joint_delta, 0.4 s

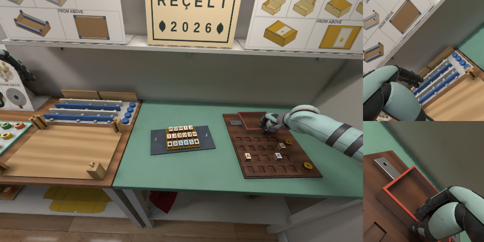R joints 39 79 -35 93 70 -52 51, 599 -447 32, 9 -1 -100, 99 -10 9, 0, tips 13 33 104, 21 43 105, 4 44 104. L joints 104 94 -61 112 119 -97 75, 524 303 328, 0 1 -100, -100 0 0, 81, tips 13 10 103, 18 -89 104, 3 -90 105. Torso joints 187. Base. Camera 207 -12 509, 70 -11 -70, -13 -99 3

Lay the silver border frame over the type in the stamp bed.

R346497620587208628648500t504527486i494485492m500488492
